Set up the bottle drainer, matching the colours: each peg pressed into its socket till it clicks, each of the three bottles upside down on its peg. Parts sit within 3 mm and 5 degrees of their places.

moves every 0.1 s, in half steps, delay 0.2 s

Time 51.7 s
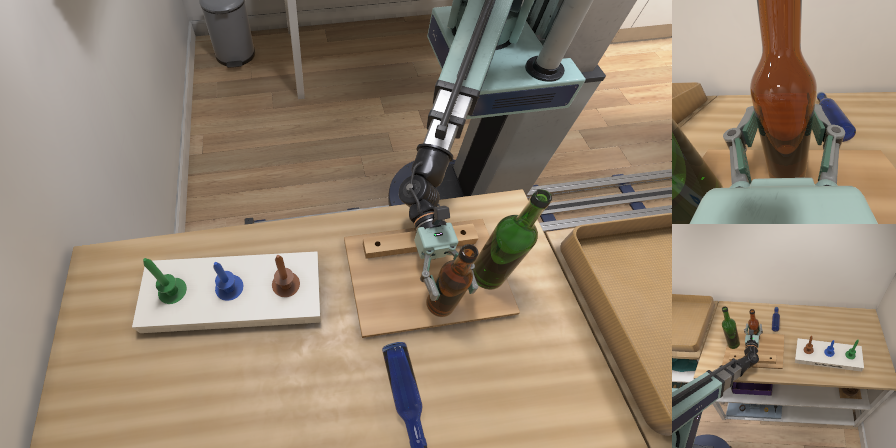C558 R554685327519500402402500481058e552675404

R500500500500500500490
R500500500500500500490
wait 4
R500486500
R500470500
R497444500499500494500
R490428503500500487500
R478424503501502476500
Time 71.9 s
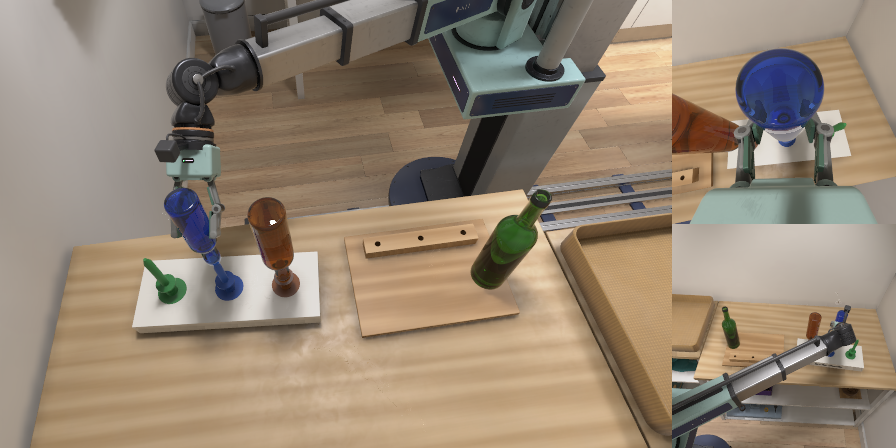C558 R441644336499562421400500501048e461612396

R500552500
R500564500
R500572500
R500570500
R502558501
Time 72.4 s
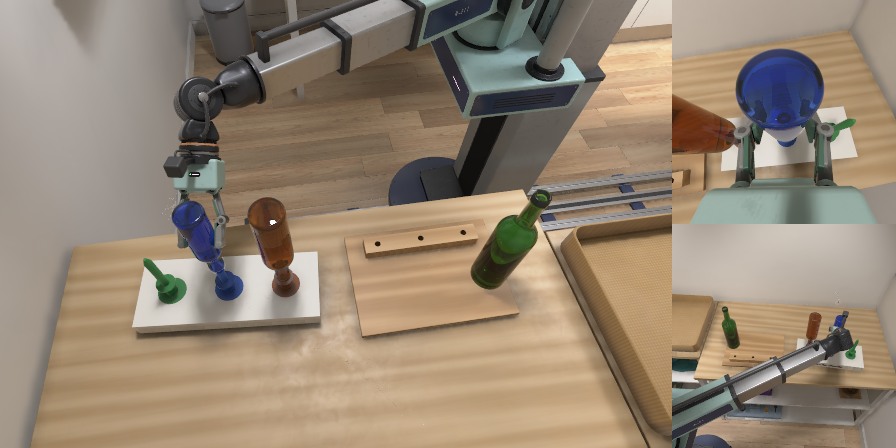C558 R441653336499562421400500501048e461620396

R502542501
R502526501
R500516500
hold
hold
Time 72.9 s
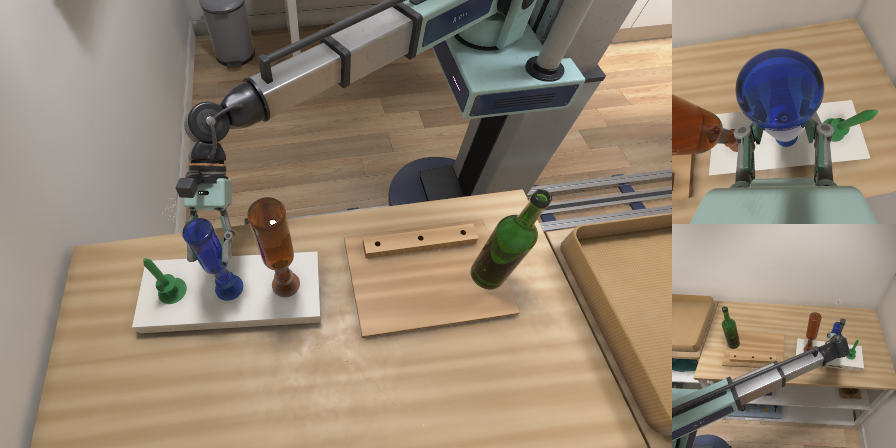C558 R441665336499562421400500501048e461630396

hold
hold
R500500500500500500528
hold
hold
hold
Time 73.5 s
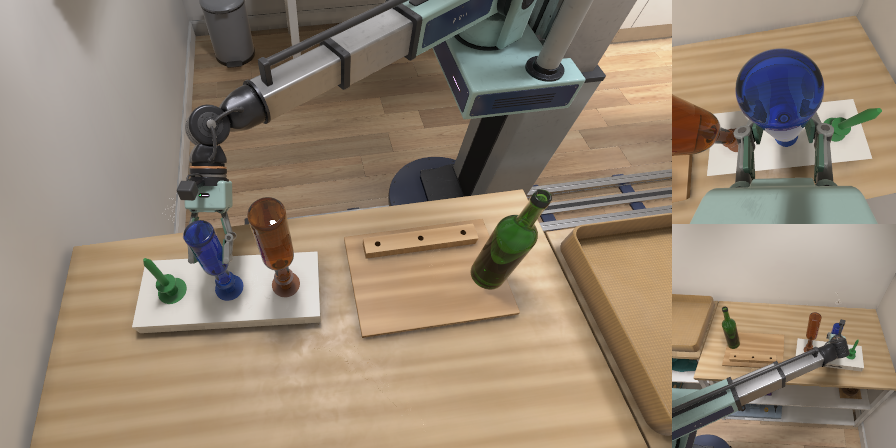C558 R441666336499562421400500501048e461631396

hold
hold
hold
hold
hold
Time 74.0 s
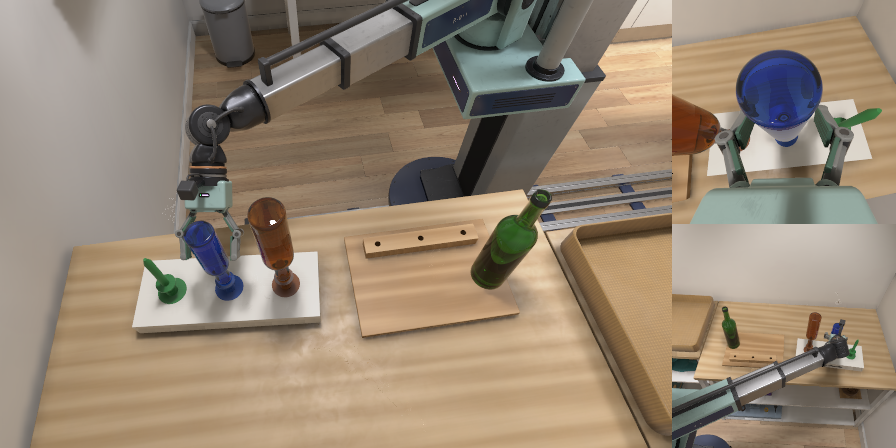C558 R441666336499562421400500501076e461631396

R502492511500500500519
R502482524
R502466544
R505454559
R527448573498494499500
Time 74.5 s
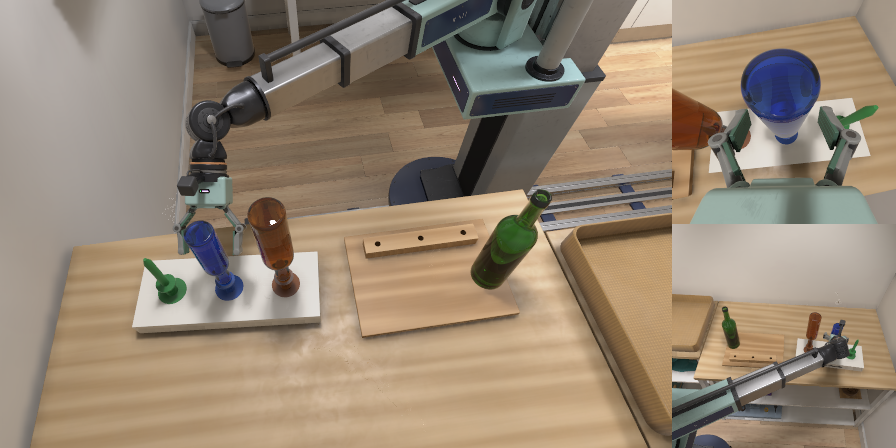C558 R441664338499562421400500501094e461630397

R557452581494490498500
R592468575491484496500
R618484557486480495500
R631500539485476494500
R638510527485476494500
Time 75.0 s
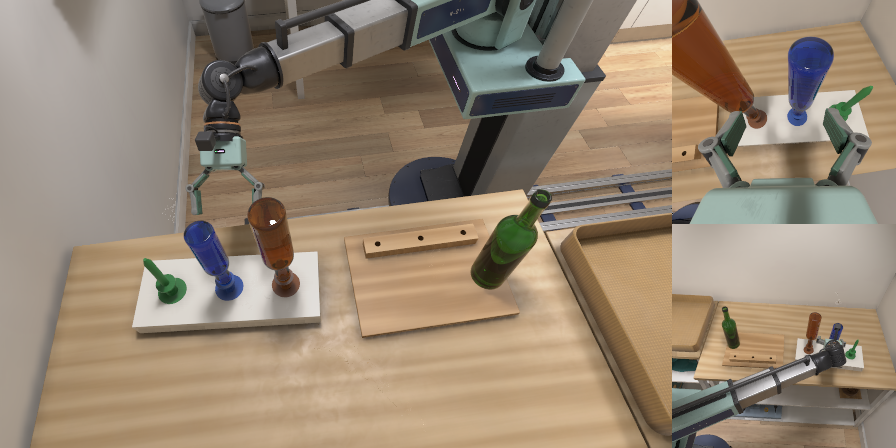C558 R451655353505559419400501495095e467623411

R640518521485476494500
R642520515485476494500
R642524512485474494500
R641524509483474492500
R641526506483476492500
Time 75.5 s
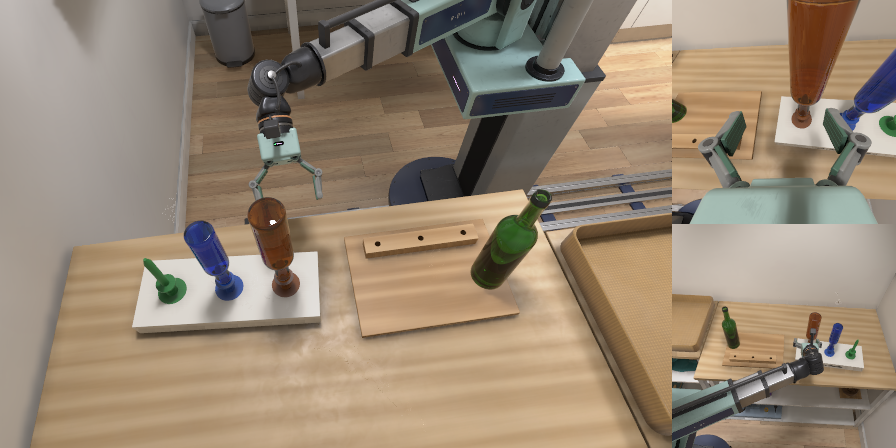C558 R480658358521549416403504478095e486629421

R641524506483476492500
R639524505485476494500
R639524505484474495500
R640526504484476495500
R640526504483476492500
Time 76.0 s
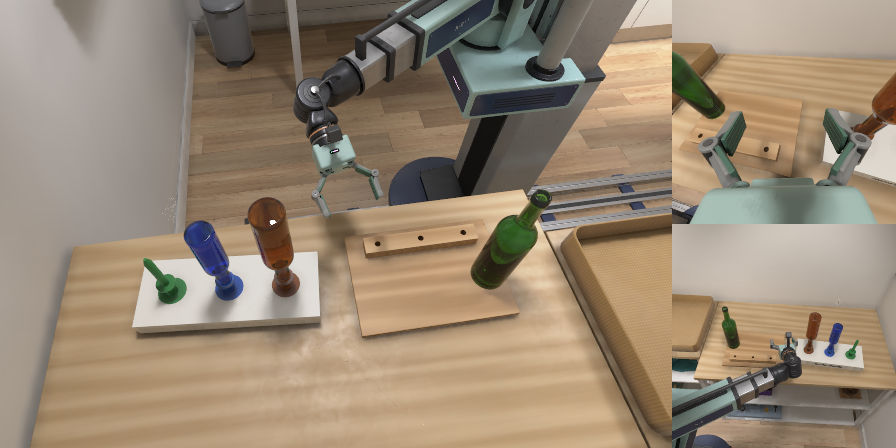C558 R509663359538538416408505461095e504639424

R642526505483476492500
R639526505485474494500
R639526505485474494500
R636526506485476494500
R626524505485478494500
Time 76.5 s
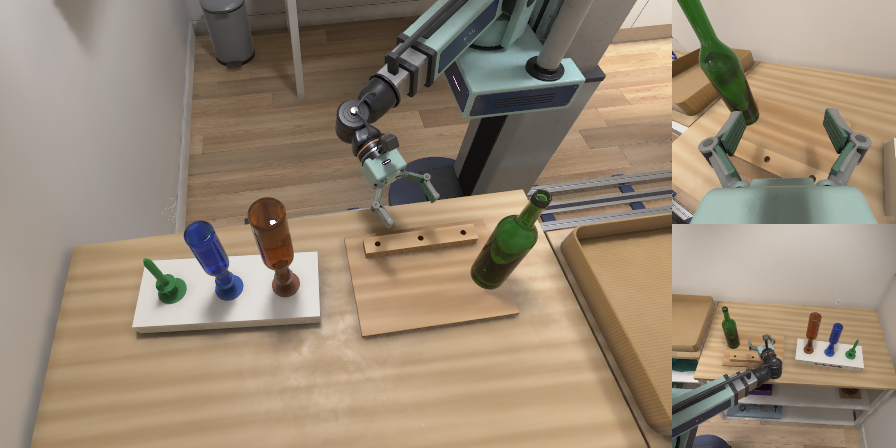C558 R539669360554526420417503445095e523648424

R611520506486480495500
R586516505491484496500
R565514504492488497500
R543508503
R529506502497494498500
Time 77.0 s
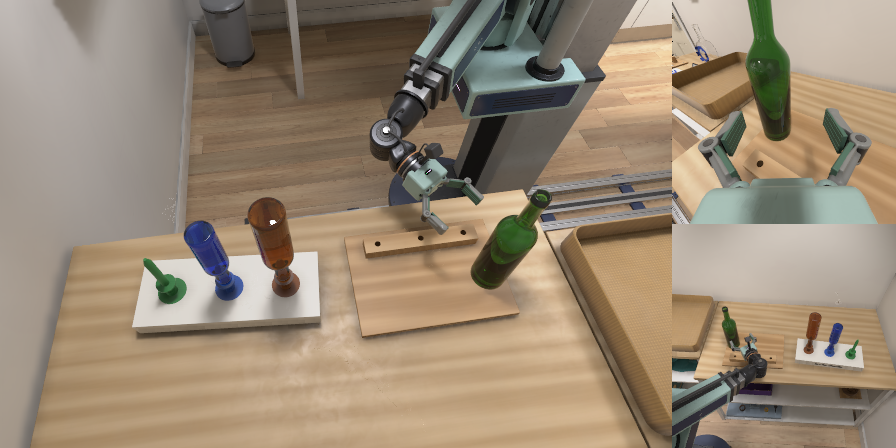C558 R562673361566516426425501434095e538657423

R517504500498496499500
hold
hold
hold
hold
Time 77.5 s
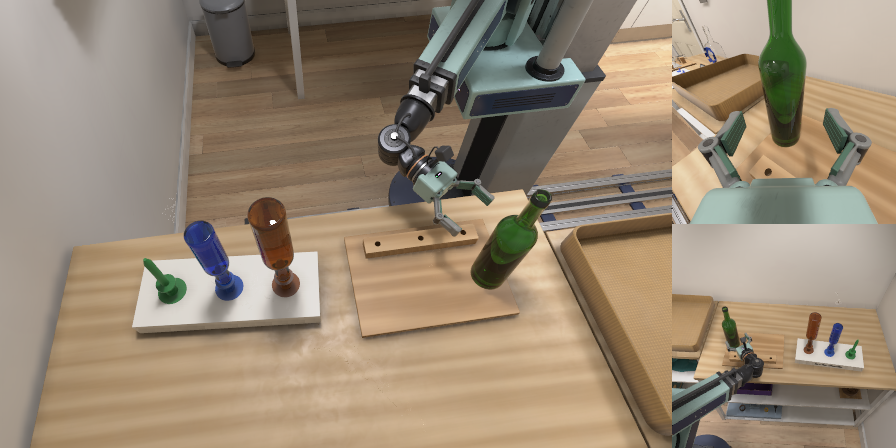C558 R567674362568514428428500431095e542659422

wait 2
R508500493
R516502485
R530506470
R541508459
R547510451
R550510447
R545510451
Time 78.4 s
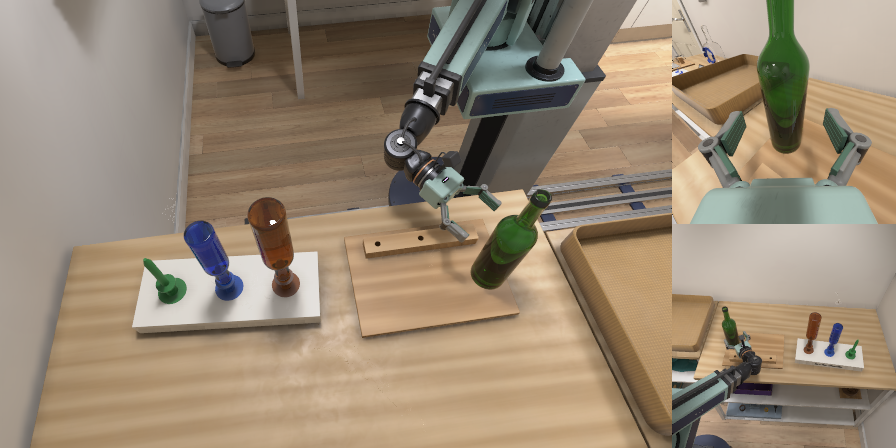C558 R571675358568514428428500431095e545659419

R541508456
R534506465
R528504473
R516502482
R510502490
